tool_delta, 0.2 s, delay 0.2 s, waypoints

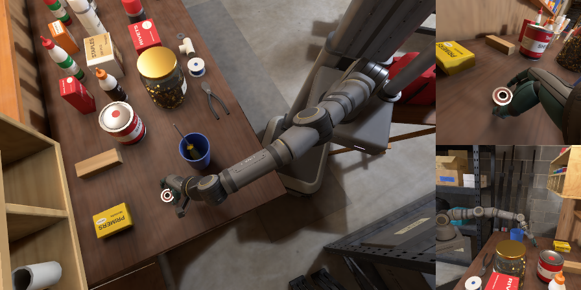R -186 727 114, -41 85 -33, -62 0 79, 35, tips 13 7 105, 13 73 106, 5 36 63. Camera 743, -4 93 36, 100 4 0

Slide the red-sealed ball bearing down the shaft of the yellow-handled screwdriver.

R500501502500500500501t500499500i500500500m500500500
